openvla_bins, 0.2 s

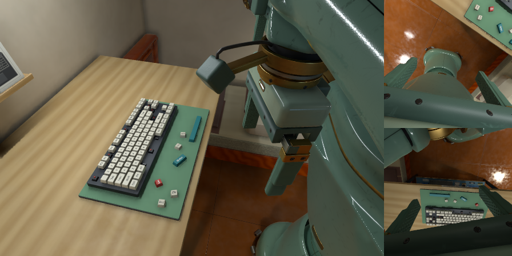R 159 -168 512, -3 73 69, 8 68 -72, 110. L 97 30 330, -3 73 69, -8 -69 72, 110. Base. Camera 537, 3 -73 -69

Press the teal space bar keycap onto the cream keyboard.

125 132 133 128 136 135 209 128 129 127 128 128 128 255 128 128 128
